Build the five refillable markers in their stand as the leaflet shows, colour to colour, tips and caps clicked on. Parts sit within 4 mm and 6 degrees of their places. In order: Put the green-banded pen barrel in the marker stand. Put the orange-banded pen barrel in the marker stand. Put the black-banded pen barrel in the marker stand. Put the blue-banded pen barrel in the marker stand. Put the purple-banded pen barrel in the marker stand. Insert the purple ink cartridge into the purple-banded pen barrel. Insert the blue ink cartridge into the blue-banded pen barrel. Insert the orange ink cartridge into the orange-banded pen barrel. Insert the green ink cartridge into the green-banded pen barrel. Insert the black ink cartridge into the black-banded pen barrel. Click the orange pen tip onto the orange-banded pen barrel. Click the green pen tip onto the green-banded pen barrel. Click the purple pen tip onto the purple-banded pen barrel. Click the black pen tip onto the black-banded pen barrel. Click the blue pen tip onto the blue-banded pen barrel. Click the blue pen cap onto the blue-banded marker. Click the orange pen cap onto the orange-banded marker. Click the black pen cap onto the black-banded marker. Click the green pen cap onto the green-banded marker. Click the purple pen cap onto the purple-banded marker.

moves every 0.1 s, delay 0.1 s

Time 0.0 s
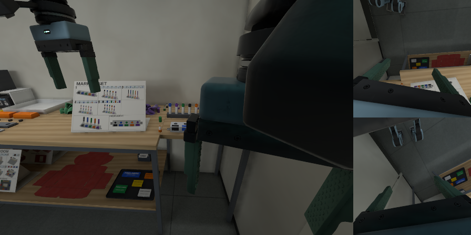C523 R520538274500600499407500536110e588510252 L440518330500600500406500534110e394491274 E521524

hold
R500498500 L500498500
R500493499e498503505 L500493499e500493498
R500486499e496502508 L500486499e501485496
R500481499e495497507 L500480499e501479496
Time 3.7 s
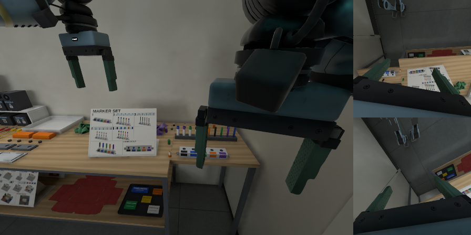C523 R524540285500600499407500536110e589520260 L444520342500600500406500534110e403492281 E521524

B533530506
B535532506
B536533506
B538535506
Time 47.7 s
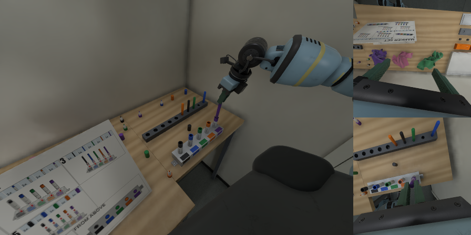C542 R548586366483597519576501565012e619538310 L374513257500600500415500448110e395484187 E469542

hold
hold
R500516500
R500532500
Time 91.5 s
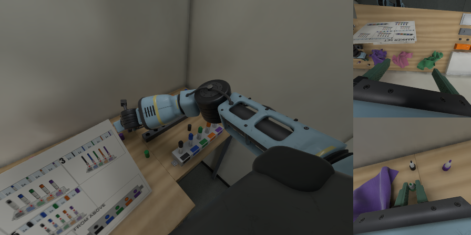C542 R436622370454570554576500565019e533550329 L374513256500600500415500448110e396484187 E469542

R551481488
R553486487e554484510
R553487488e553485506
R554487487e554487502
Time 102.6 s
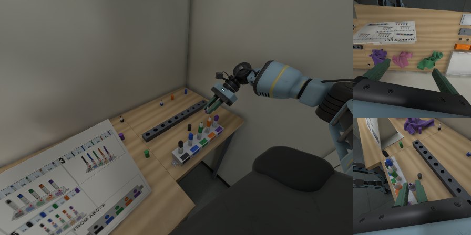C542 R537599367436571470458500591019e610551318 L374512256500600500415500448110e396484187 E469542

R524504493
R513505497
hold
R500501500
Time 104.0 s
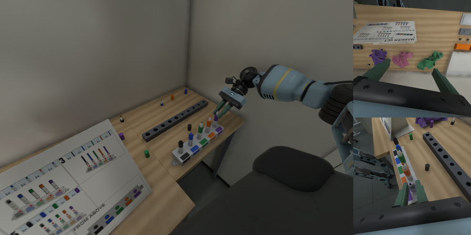C542 R547604365438569463450501586019e611551317 L375512256500600500415500448110e396484187 E469542

R499507499
R500498500
R502490500
R501488500
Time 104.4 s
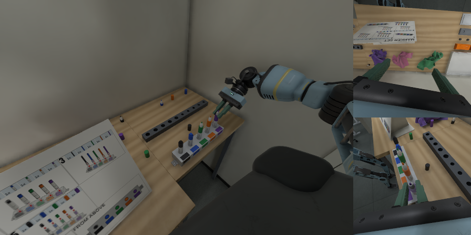C542 R547603365439570463450501586019e612551316 L374512256500600500415500448110e396484187 E469542

hold
hold
R500500501
R500501501
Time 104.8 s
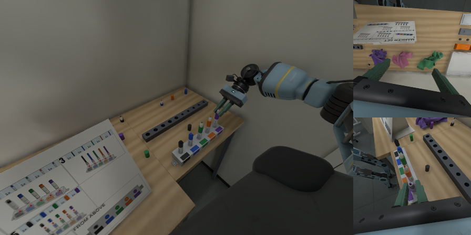C542 R547601365438570463450501586019e612551316 L375512256500600500415500448110e396484187 E469542

R500506500
R500511500
R500509500
hold
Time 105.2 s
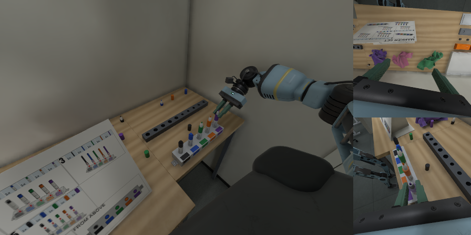C542 R547604365438570463450501586019e611552316 L375512256500600500415500448110e396484187 E469542

R500501500
hold
R500501500500500500515
hold
hold
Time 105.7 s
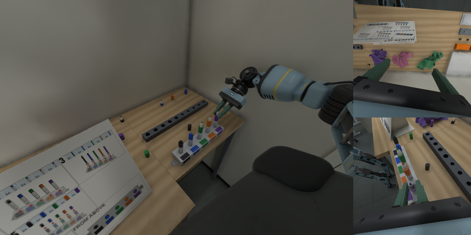C542 R547605365439570463450501586033e611552316 L375512256500600500415500448110e396484187 E469542

hold
R500498500
R500490500
R500480501
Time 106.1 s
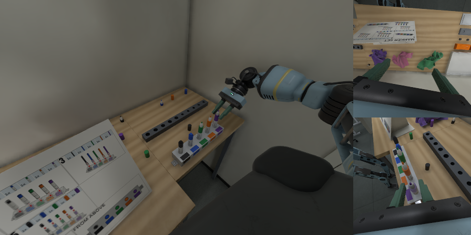C542 R547604365438570463450501586034e612551316 L375512256500600500415500448110e396484187 E469542

R498469501
R493463502
R482464507
R471472512
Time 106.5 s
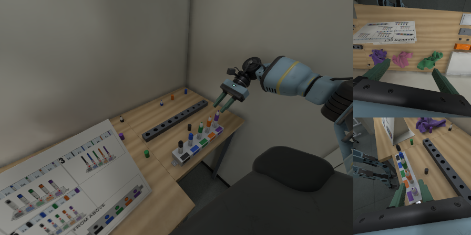C542 R545590366438570463450501586034e610548318 L375512256500600500415500448110e396484187 E469542

R464484515e472494519
R464494515
R470499512
R479501508
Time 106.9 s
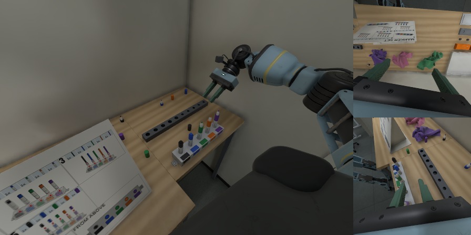C542 R532584372439570463449501586034e601547323 L375512256500600500415500448110e396484187 E469542

R490501505
R497500502
hold
hold
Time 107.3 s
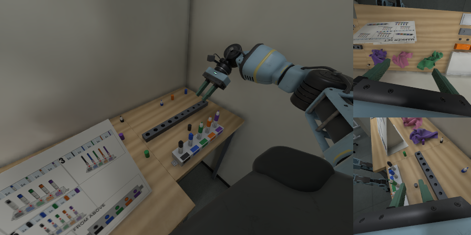C542 R526585374439570463450501586034e596547326 L375512256500600500415500448110e396484187 E469542

hold
B499498503
B497494509
B494490516
B492486522
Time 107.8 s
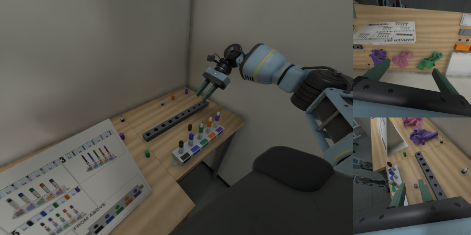C542 R526585374439570463450501586034e596547327 L375512256500600500415500448110e397484186 E469542

B490482527
B488478533
B486475538
B485472544
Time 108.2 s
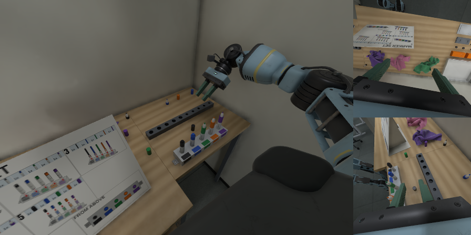C542 R526585374439570463450501586034e596547326 L375512256500600500415500448110e396484187 E469542

B483469548
B482466551
B481464554
B481462558
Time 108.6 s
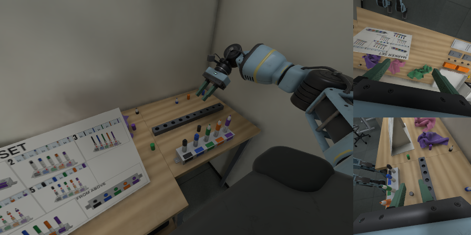C542 R526585374439570463450501586034e596547328 L375512256500600500415500448110e398484184 E469542

B480461560
B479461561
B479460561
B479460561
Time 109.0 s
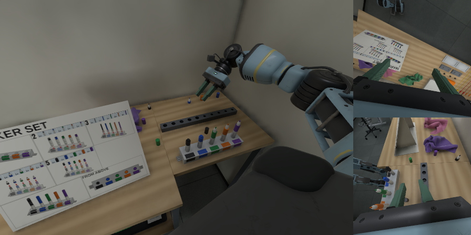C542 R526585374439570463449501586034e596547326 L375512256500600500415500448110e396484187 E469542

B480460560
B480461559
B481463557
B481465554
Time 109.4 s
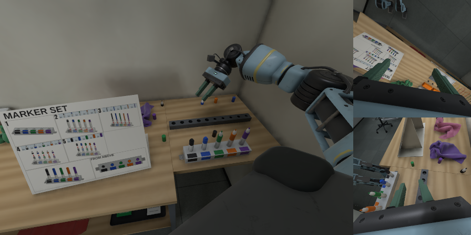C542 R526585374438570463449501586034e595547328 L375512256500600500415500448110e398484184 E469542

B482467550
B484470546
B486473542
B487476537
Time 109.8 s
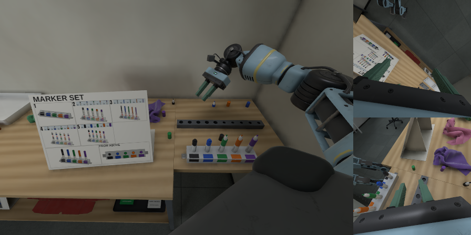C542 R526585374438570463449501586034e595547327 L374512256500600500415500448110e397484185 E469542

B488479532
B490483526
B493487520
B495492514
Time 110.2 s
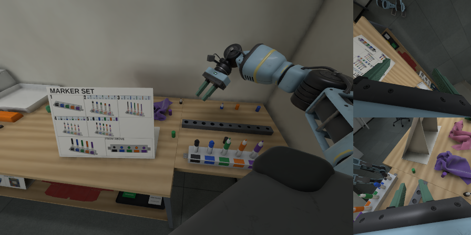C542 R526585374438570463449501586034e595547327 L374512256499600500415500448110e396484186 E469542

B498496508
hold
hold
hold
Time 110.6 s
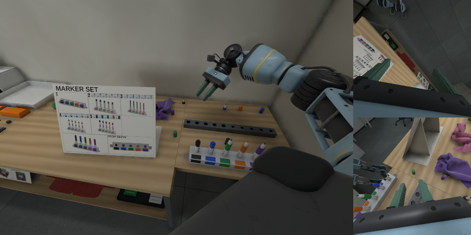C542 R526585374438570463450501586034e596547326 L375512256500600500415500448110e396484187 E469542

hold
hold
R496502510
R493504519500502500500
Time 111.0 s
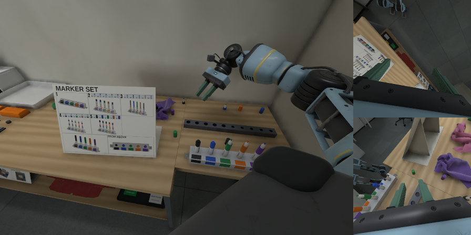C542 R526585374438570463450501586034e594547327 L375512256500600500415500448110e396484187 E469542

R491506521500511500500
R493507520500522500500
R494508520500529500500
R494510523500533500500
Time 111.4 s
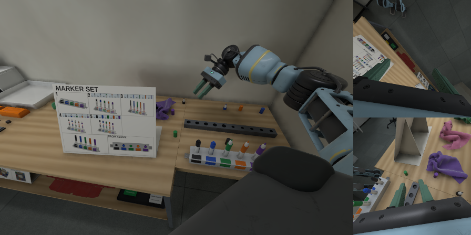C542 R523587383432570477469501595034e595548326 L375512256500600500415500448110e396484187 E469542

R491514528500534500500
R490517532500535500500
R490519535501535500500e502498499
R491519536501535500500
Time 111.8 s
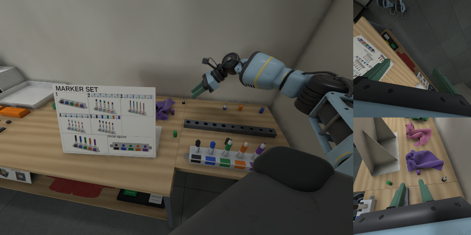C542 R519594396430570512518502598034e599549324 L375512256500600500415500448110e396484187 E469542

R492518535500534500500
R492519533500533500500
R493517530501531500500e479489510
R494515526501528500500e476488510
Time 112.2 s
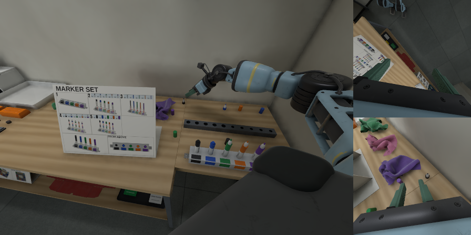C542 R516601409442571540558501582034e594548327 L374513256500600500415500448110e396484187 E469542

R496512524500526500500
R497511522500526500500e474502508
R499511520501527499500e474509507
R499513520501527500500
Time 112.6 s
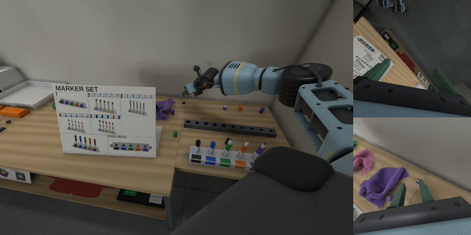C542 R514607419462571559585501553034e584545331 L375512256500600500415500448110e396484187 E469542

R497514521501526500500
R496516519500520500500
R496518515
R498514509
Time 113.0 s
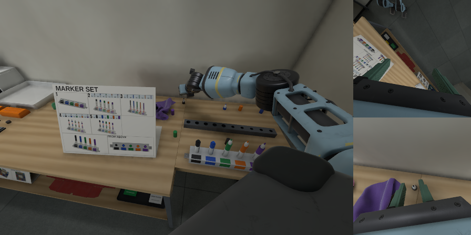C542 R513614428486571569598501519034e567552333 L375512256500600500415500448110e396484187 E469542

hold
R500501500
hold
hold
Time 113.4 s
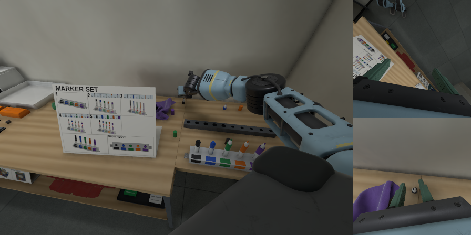C542 R513617429486571569598501519034e565553333 L375512256500600500415500448110e396484187 E469542

hold
R499507501500500499500
R499515501
R499523500
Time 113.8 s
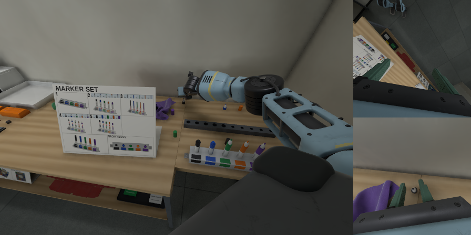C542 R512620430487571569598500519034e563555333 L375512256500600500415500448110e396484187 E469542

R499524500
R500521500500501500500
R500515500
R500508500
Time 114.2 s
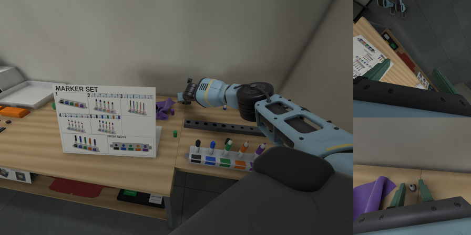C542 R512628429487571569598500518034e560560332 L375512256500600500415500448110e396484187 E469542

hold
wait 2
R500500500500500500466
hold
hold
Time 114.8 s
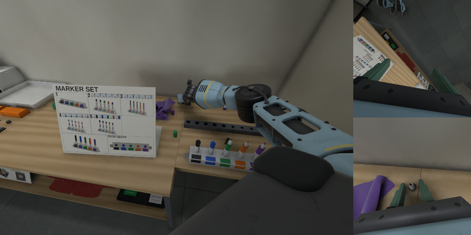C542 R512629430487571569598500518026e559561332 L375512256500600500415500448110e396484187 E469542

hold
hold
hold
R500494499
R500483497
